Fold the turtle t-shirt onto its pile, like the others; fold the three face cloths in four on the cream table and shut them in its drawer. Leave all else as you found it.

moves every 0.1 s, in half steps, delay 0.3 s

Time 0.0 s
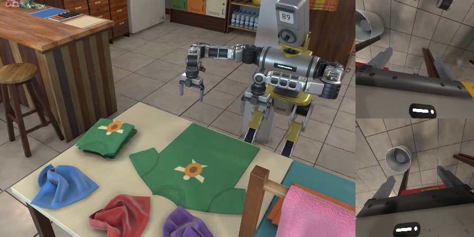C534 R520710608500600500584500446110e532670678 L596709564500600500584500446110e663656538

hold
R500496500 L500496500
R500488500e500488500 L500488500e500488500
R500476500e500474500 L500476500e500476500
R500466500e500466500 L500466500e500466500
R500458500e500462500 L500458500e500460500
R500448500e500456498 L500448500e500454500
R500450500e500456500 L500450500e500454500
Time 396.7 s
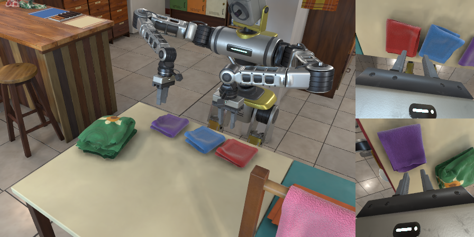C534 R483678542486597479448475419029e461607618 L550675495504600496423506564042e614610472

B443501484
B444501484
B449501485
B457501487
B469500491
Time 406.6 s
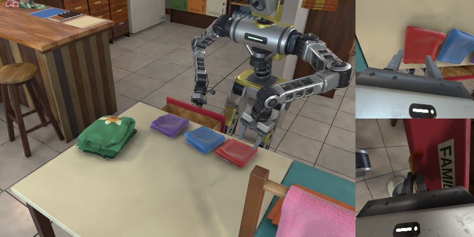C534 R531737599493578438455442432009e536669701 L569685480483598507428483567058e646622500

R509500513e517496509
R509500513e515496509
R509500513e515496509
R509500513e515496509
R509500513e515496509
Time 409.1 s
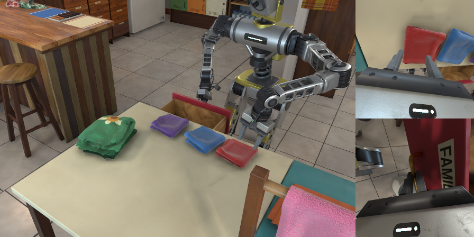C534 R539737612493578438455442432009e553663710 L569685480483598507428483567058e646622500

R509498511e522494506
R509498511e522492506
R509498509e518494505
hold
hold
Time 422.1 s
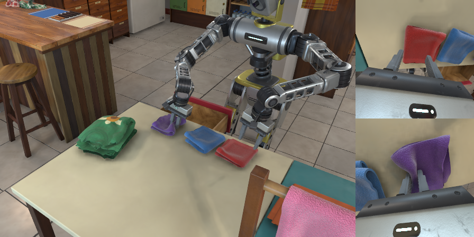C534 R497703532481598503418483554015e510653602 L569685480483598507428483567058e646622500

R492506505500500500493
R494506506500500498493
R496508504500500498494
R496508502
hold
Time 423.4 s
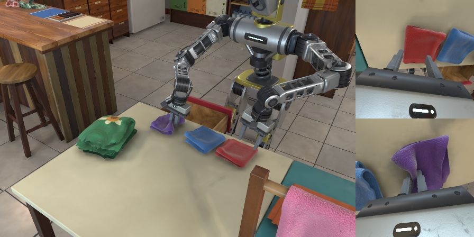C534 R496701533481598504418482555012e510652602 L569685480483598507428483567058e646622500

R498476502504500506500
R498470504505500508500e492472493
R499464508509500513500e493468491
R499462512511500513500e495470492
R501462512511500513500e495466492
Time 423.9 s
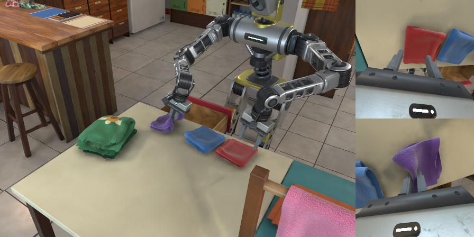C534 R496696534476597508420475554012e509648601 L569685480483598507428483567058e646622500

R501460510509500515500e495462492
R501462510509500515500e497462492
R501462510509500513500e499464490
R499464510509502511500e498462494
R499478508507502509500
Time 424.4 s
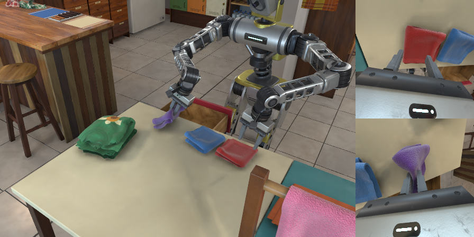C534 R496685536463592516424460551012e507638599 L569685480483598507428483567058e646622500

R500492502
hold
hold
hold
hold
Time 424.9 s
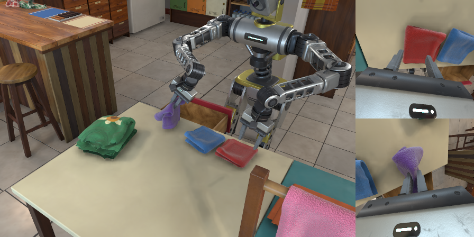C534 R496679538458588522427453549012e507633597 L569685480483598507428483567058e646622500

hold
hold
hold
hold
hold
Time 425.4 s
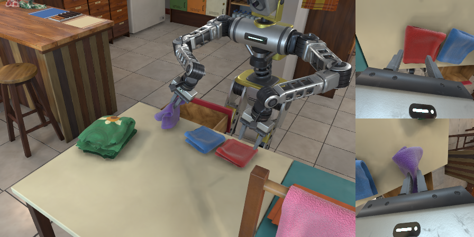C534 R496679538458588522427453549012e507633597 L569685480483598507428483567058e646622500

hold
R502488502e496484504
R502476504e494474504
R502470504e494464504
R502472506500498502500e492462505
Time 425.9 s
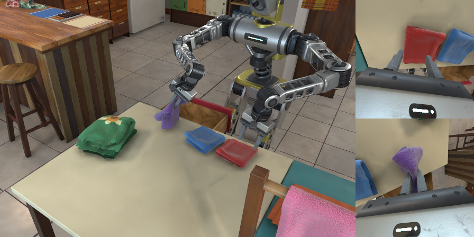C534 R496679538458588522427453549012e507632597 L569685480483598507428483567058e646622500

R501480514500490502500e483468517
R500488524502480500500e472474532
R498492528502476500500e471472538 Le498498500
R498492528500476500500e473468538
R500492526500476500500e475470540
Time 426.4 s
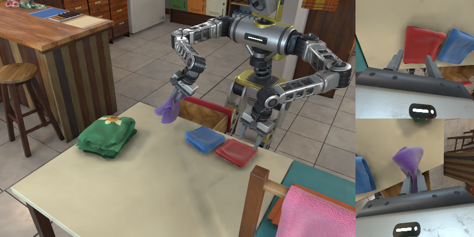C534 R496672541456588519425452545012e503623602 L569685480483598507428483567058e646622500

R500492528500476498500e477470541
R498492528502476498500e479480539
R498494528502474500500e479486543
R500500528502472500500e479494545
R502506530502470500500
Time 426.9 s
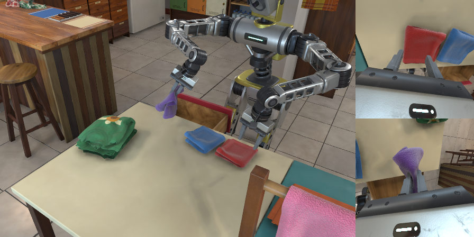C534 R496670549453588508416453527012e496616613 L569685480483598507428483567058e646622500

R500510532502468500500
R500510532502468500500
R500510530502468500500
R500510530502468498500
R500510532502470498500
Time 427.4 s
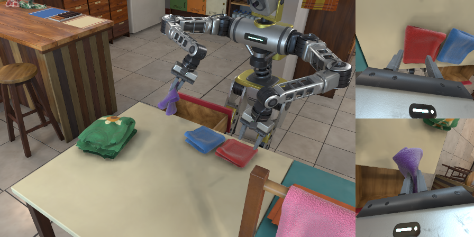C534 R496671557452588496412452503012e491615626 L569685480483598507428483567058e646622500

R502510532502470500500
R502510532504468502500
R502510532504468500500
R500510532502468500500
R502512532502468500500
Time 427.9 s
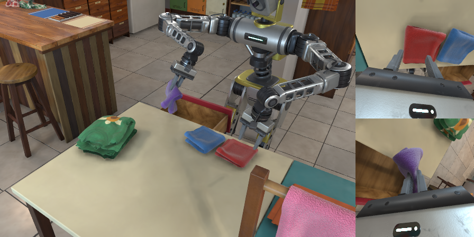C534 R496674566455588483415452477012e487617640 L569685480483598507428483567058e646622500

R502510530502470500500
R502510530502470500500
R502510532502468500500
R502510534502468500500
R502510532502468500500
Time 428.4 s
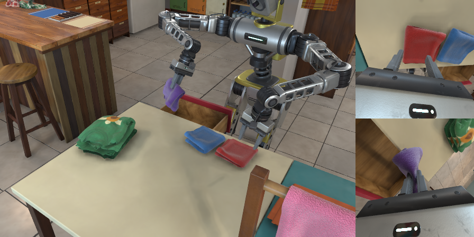C534 R496676575461588472426452452012e487619656 L569685480483598507428483567058e646622500

R502512532502468502500
R504510532502470502500
R502512530502472500500
R501526518502482500500
R502542506
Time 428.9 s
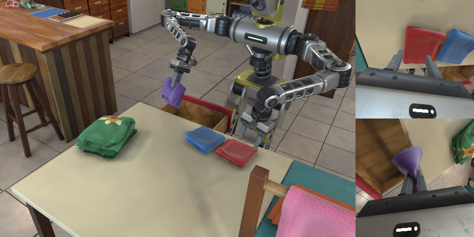C534 R497680584470588463444453432011e491622674 L569685480483598507428483567058e646622500

R500548500
R500548500500498500500
R500548500
R500546500
R500546500
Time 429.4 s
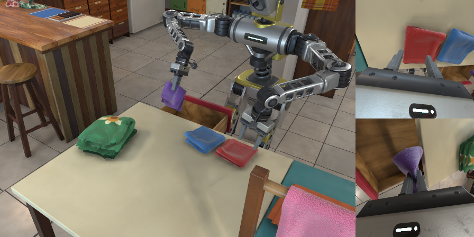C534 R497689587474588461451453427011e492625676 L569685480483598507428483567058e646622500

R500544500
R500528500
hold
hold
hold
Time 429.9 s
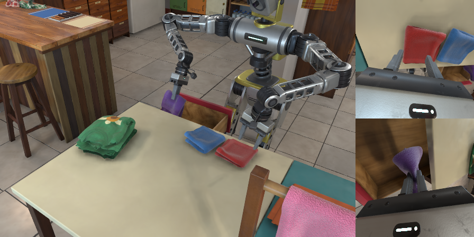C534 R497702587474588461451453427011e492628673 L569685480483598507428483567058e646622500

hold
hold
hold
hold
hold
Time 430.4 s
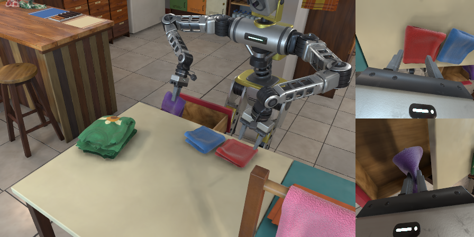C534 R497702587474588461451453427011e492628673 L569685480483598507428483567058e646622500

hold
hold
R495510492500498502500
R489520481498498502500
R490524475498498502500e490502471
R490524477498500504500
